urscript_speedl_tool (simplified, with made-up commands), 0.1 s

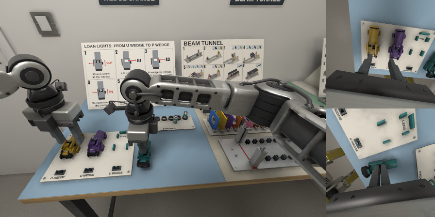R -60 351 270, -1 100 -3, 3 3 100, 5. L -274 318 275, 0 100 -1, 100 0 -3, 46. Base. Camera 397, 0 59 80, 100 0 0

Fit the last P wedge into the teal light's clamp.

right: speedl(in_tool([0.000, -0.001, 0.006, 0.00, 0.00, 0.00]), a=5)
right: rq_move(254)
left: speedl(in_tool([0.000, 0.000, 0.000, 0.00, 0.00, 0.00]), a=5)
left: rq_move(149)
set_base([0.000, 0.000, 0.00])
